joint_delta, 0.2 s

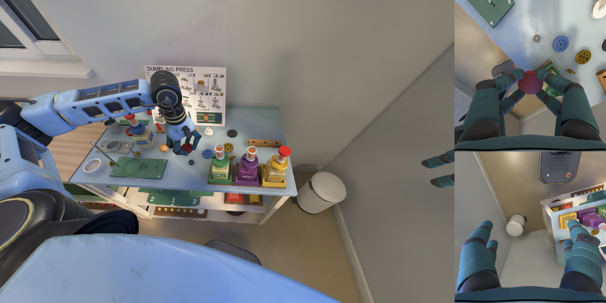R joints -1 110 31 117 -58 106 127, 342 -335 413, 0 0 -100, 0 100 0, 112, tips 19 -66 131, 19 66 131, -19 66 131, -19 -66 131. L joints 84 72 -83 126 -92 92 28, 388 261 208, 1 0 -100, 90 -43 0, 16, tips 20 16 129, 19 -16 130, -19 -16 130, -19 17 130. Torso joints 762. Base. Head 18 54. Camera 122 23 632, 56 18 -81, 31 -95 0

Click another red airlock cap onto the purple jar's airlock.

R500500500499500500499500t500500500i500500500m500500500r500500500 L552399538439557570543485t499486494i500525488m500524488r500475488 B500500500
